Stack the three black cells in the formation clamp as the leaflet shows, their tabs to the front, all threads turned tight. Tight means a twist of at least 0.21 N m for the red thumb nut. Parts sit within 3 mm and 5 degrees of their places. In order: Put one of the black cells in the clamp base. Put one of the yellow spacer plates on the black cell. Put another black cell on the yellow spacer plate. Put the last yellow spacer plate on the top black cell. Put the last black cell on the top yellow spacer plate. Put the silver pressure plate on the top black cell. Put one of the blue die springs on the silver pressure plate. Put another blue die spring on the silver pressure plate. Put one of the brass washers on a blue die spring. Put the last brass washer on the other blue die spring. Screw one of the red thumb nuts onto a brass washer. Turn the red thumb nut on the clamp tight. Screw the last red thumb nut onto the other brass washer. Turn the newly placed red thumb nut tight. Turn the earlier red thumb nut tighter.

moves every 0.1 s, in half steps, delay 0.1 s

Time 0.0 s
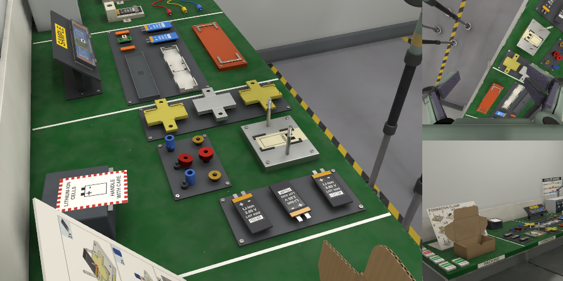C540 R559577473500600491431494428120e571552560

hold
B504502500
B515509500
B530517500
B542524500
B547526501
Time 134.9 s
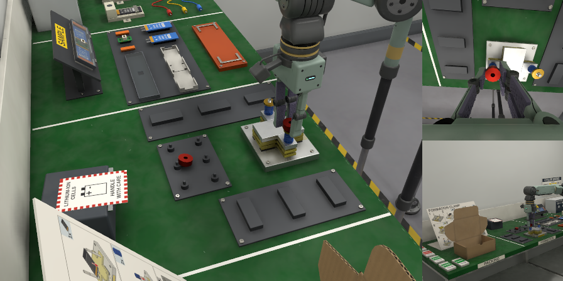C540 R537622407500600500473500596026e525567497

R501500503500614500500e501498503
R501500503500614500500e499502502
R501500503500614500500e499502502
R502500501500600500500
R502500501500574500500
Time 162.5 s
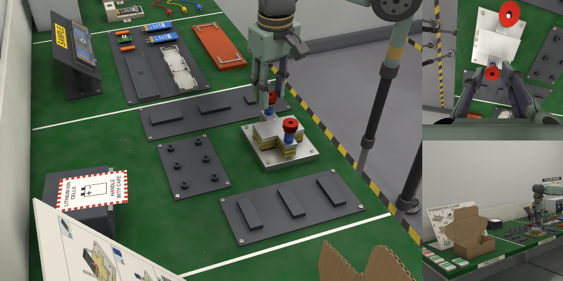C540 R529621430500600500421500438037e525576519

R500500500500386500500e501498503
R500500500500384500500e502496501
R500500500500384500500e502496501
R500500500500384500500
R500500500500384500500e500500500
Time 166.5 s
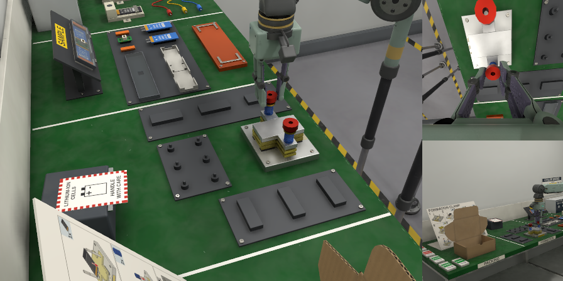C540 R529621430500600500400500491027e528566520

R498500499500614500500e497506498
R498500499500614500500e500498500
R498500499500618500500e500502500
R498500499500618500500e502498501
R498500499500616500500e499504502
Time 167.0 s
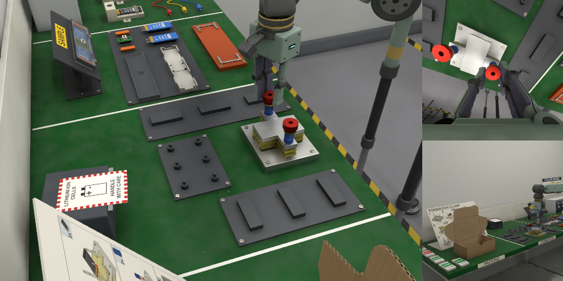C540 R529621430500600500444500583027e528566520

R497500501500616500500e500500500
R497500501500614500500e499504502
R497500501500616500500e499502502
R499500502500614500500e499502502
R499500502500612500500e500500500
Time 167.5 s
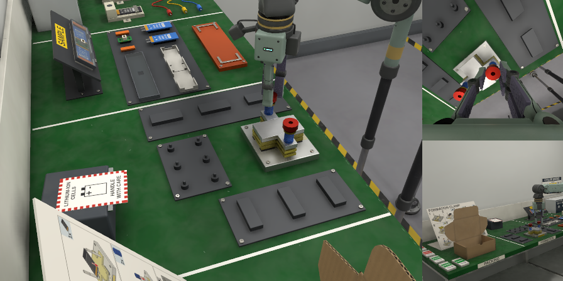C540 R529621430500600500544500590027e528567520

R500500500500600500500
R500500500500574500500
R500500500500546500500
R500500500500522500500
hold
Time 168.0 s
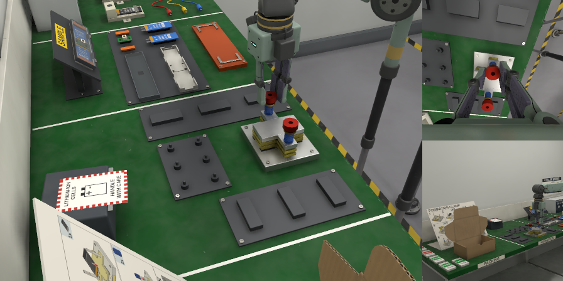C540 R529621430500600500591500542027e529564520

hold
R500500500500500500510
hold
hold
hold
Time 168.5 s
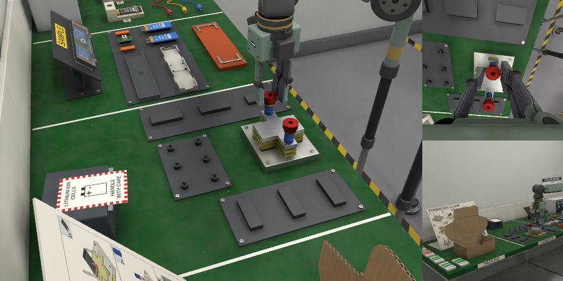C540 R529621430500600500591500541037e530563520

R500500500500498500500
R500500500500486500500e496512500
R500500500500468500500
R500500500500438500500
R500500500500410500500
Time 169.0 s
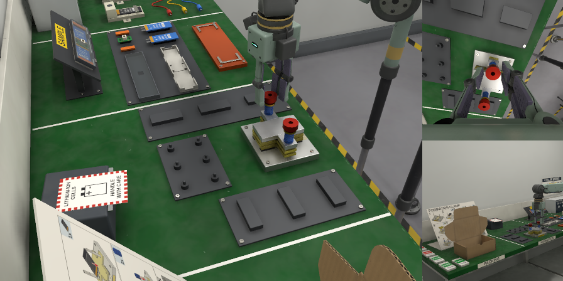C540 R529621430500600500583500556037e529565520

R500500500500394500500
R500500500500390500500e484542496
R500500500500384500500
R500502500500384500500e491526495
R500502500500384500500e498504499
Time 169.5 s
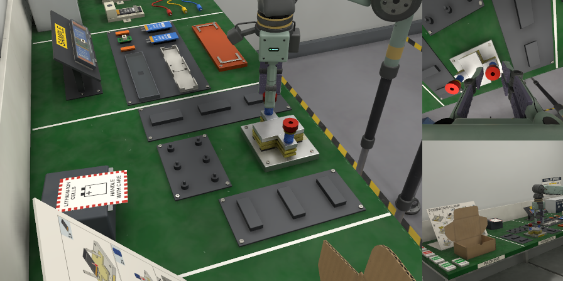C540 R529621430500600500499500600037e525575519

R500500500499386502500
R500498500499386502500e501498503
R500500500500384500500e500500500
R500500500500384500500e502494501
R500500500500386500500e502496501
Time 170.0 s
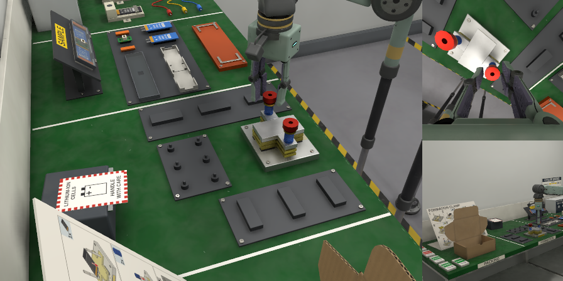C540 R529621430500600500412500548037e525576519

R500500500500384500500
R500500500500382500500e500500500
R500500500500386500500
R502500501500386500500e500500500
R500502500500384500500e502494501
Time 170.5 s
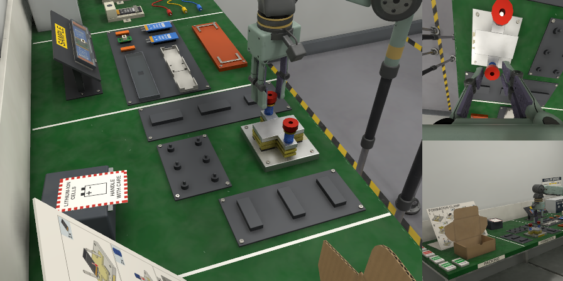C540 R529621430500600500415500447037e525577519

R499500502502386501500
R500498500500386500500e502494501
R500500500500384500500
R500500500500386500500e500500500
R500500500500386500500e502496501
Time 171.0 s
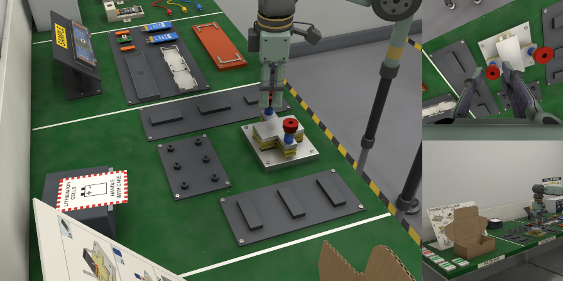C540 R529621430500600500505500400037e525576519

R500500500500386500500e500500500
R500500500500384500500e502494501
R500500500500384500500
R500500500500390500500
R500500500500412500500
